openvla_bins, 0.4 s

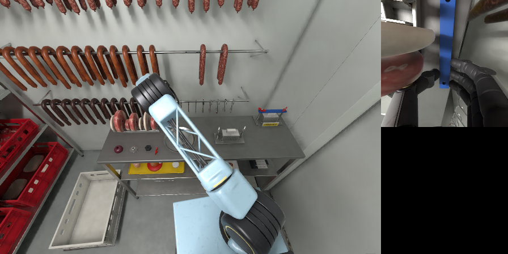R -228 -80 1147, 8 64 76, -12 -75 65, 20, tips 0 -22 174, 30 21 177, 0 22 177, -30 22 177. Camera 856, 0 -65 -76

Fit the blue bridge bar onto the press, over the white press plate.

155 122 127 130 134 123 6 128 128 128 128 128 128 128 128 128 128 128 128
